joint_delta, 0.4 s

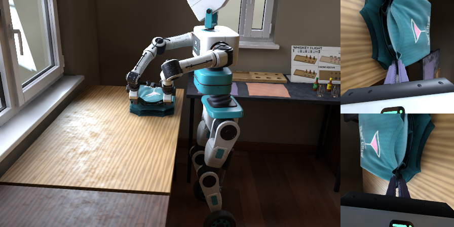R joints 86 -13 -123 49 92 -99 -110, 489 -90 859, -5 -62 -78, 12 77 -62, 7. L joints 86 29 -122 119 74 -20 84, 290 -59 858, -10 -67 -73, -12 -72 68, 8. Torso joints 396. Base. Camera 526 1945 1651, -11 -91 -39, -99 12 2

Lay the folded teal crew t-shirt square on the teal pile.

R509512505523501504510529 L502498506504493487512506 T499 B500500500
